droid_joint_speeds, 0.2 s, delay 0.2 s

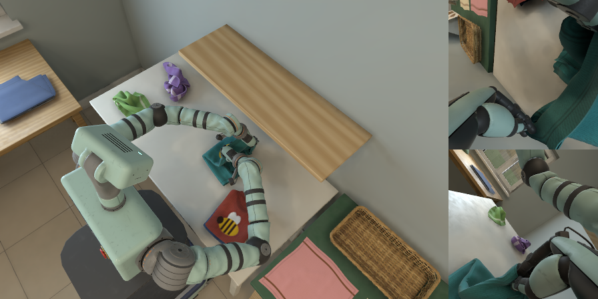R joints 56 33 -47 93 104 -53 -31, 497 43 135, 14 41 -90, 1 91 41, 0, tips 10 33 104, 18 39 104, 3 39 106. L joints 74 28 -57 76 67 -72 -18, 641 31 132, 59 34 -73, -15 94 32, 0, tips 11 -46 102, 17 -35 102, 2 -44 107. Torso joints 238. Base. Camera 66 -451 1276, 34 39 -86, 76 -65 0

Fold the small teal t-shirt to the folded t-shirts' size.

[-0.17, -0.01, 0.05, -0.07, 0.16, 0.00, -0.24, 1.00, 0.000, 0.000, 0.000, 0.000, 0.000, 0.000, 0.000, 0.000, 0.000, 0.05, -0.21, -0.06, -0.29, 0.08, -0.09, 0.03, 1.00, 0.000, 0.000, 0.000, 0.000, 0.000, 0.000, 0.000, 0.000, 0.000, 0.000, 0.000, 0.000, 0.00]
